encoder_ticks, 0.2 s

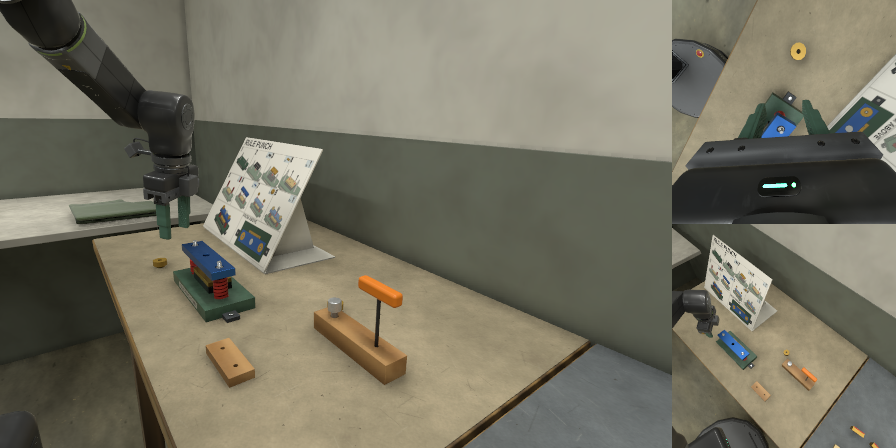R joints -65 41 79 7 53 -83, 329 486 112, -4 15 -99, 59 80 10, 52. Torso joints 485. Base. Camera 330 -331 342, 38 88 -28, 92 -39 2
1304,2511,2949,2127,2656,1108,52,485,0,0,2048

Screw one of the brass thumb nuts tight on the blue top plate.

1243,2580,2860,2075,2715,987,52,485,0,0,2048
